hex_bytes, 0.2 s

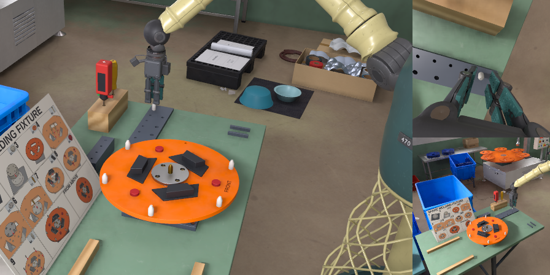R -110 844 1675, -1 100 0, 21 0 98, 29. Base. Camera 911, 4 51 86, 100 -9 0

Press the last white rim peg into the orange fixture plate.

7EF805859800800800BE6800800800
